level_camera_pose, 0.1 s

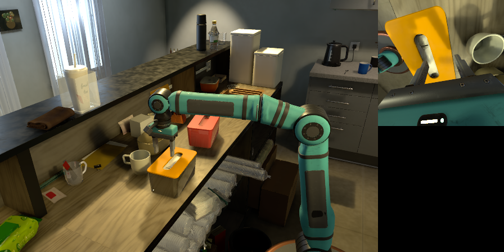R -114 625 1074, 0 100 0, -92 0 40, 64. Base. Camera 774, -1 43 90, 100 2 0
R472656519500600500408500540064 B500500500

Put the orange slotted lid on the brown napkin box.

R479649511500600500408500540064
